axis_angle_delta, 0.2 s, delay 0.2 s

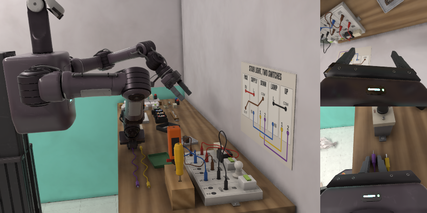R 355 215 16, -1 70 -72, 100 2 0, 22. L 611 184 250, 59 -31 -74, 46 89 0, 110. Base. Camera 338 -1224 546, 11 97 -23, 99 -12 -5

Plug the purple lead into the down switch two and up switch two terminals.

right position: 0.0 0.0 0.0; rotation: -0.65 0.76 0.01 0.1; gripper: 0.0
left position: 0.0 0.0 0.0
base: 0.0 0.0 0.0
